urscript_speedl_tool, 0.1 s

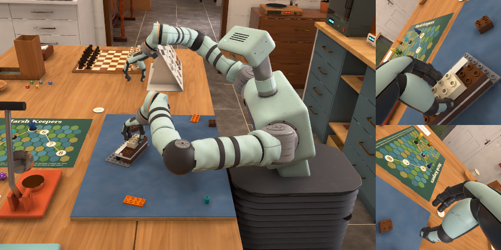R -188 534 1293, 0 100 0, -99 0 14, 39, tips 13 13 105, 21 65 105, 5 65 105. L -170 689 1087, 1 100 2, 92 0 -40, 25, tips 13 -20 104, 20 -58 105, 5 -58 105. Base. Camera 775, 2 50 87, 100 -3 0

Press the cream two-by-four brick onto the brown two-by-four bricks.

speedl(in_tool([0.000, 0.000, 0.000, 0.00, 0.00, 0.00]), a=5) # right
rq_move(131) # right
set_thumb([0.000, 0.000, 0.000]) # right
set_index([0.000, 0.000, 0.000]) # right
set_middle([0.000, 0.000, 0.000]) # right
speedl(in_tool([-0.001, -0.001, 0.013, 0.00, 0.00, 0.00]), a=5) # left
rq_move(221) # left
set_thumb([0.000, 0.000, 0.000]) # left
set_index([0.000, 0.000, 0.000]) # left
set_middle([0.000, 0.000, 0.000]) # left
set_base([0.000, 0.000, 0.00])
